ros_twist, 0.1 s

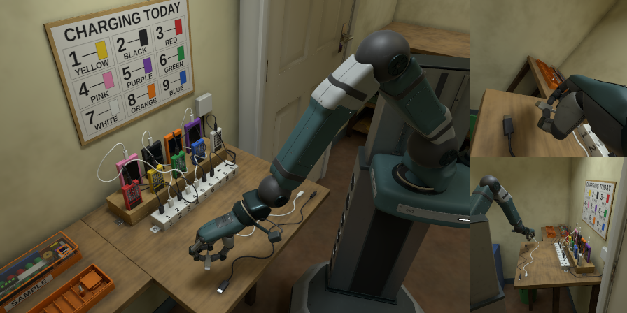R 386 -508 60, 21 -24 -95, 42 -85 31, 4, tips 18 33 106, 18 59 108, 6 45 64. Base. Camera 883 -324 749, -79 -18 -59, -23 97 0

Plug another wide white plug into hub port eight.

twist: {linear: {x: -0.079, y: -0.019, z: 0.028}, angular: {x: -0.57, y: 0.68, z: 0.51}}
gripper: {position: 0.000}
thumb: {thumb_x: 0.000, thumb_y: 0.000, thumb_z: 0.000}
index: {index_x: 0.000, index_y: 0.000, index_z: 0.000}
middle: {middle_x: 0.000, middle_y: 0.000, middle_z: 0.000}
cmd_vel: {linear: {x: 0.000, y: 0.000}, angular: {z: 0.00}}
